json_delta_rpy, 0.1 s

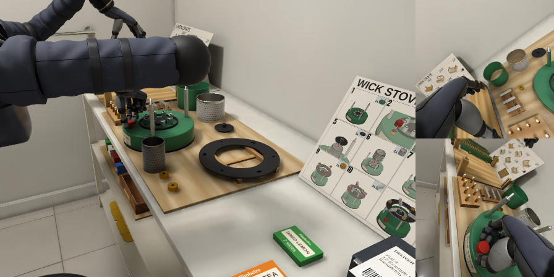R 400 86 81, -3 -1 -100, 69 72 -3, 29, tips 14 25 124, 23 68 125, 6 69 125, -10 41 61, -22 41 55. L 496 311 263, 0 0 -100, -100 0 0, 96, tips 15 12 123, 21 -106 124, 4 -106 125, -13 -107 122, -28 -104 102. Base. Camera 103 -832 479, 49 76 -43, 85 -53 2

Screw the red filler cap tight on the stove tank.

{"right": {"position": {"x": -0.6, "y": -1.0, "z": -0.1}, "rotation": {"roll": -0.1, "pitch": 0.2, "yaw": 8.6}, "ring": {"ring_x": 0.0, "ring_y": -1.2, "ring_z": 2.0}, "little": {"little_x": 0.2, "little_y": -0.7, "little_z": 2.2}}}
